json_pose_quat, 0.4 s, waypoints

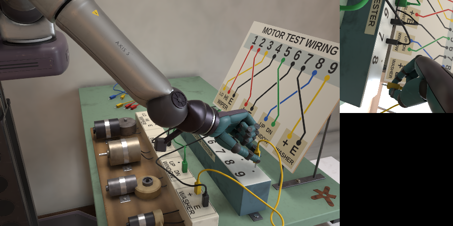R 505 -474 129, 61 -53 -59, 66 75 0, 0, tips 15 37 124, 17 57 125, 7 45 63, -10 43 56, -22 42 51. Base. Camera 148 -930 489, 30 85 -43, 94 -33 0
{"arm": {"position": [0.505, -0.474, 0.129], "rotation": [0.424, 0.318, 0.833, -0.159], "gripper": 0.000, "thumb": [0.015, 0.037, 0.124], "index": [0.017, 0.057, 0.125], "middle": [0.007, 0.045, 0.063], "ring": [-0.010, 0.043, 0.056], "little": [-0.022, 0.042, 0.051]}, "base": [0.000, 0.000, 0.000]}

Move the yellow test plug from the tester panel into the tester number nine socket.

{"arm": {"position": [0.505, -0.474, 0.126], "rotation": [0.424, 0.315, 0.835, -0.157], "thumb": [0.020, 0.067, 0.109], "index": [0.022, 0.027, 0.108], "ring": [-0.011, 0.043, 0.056], "little": [-0.021, 0.041, 0.051]}}
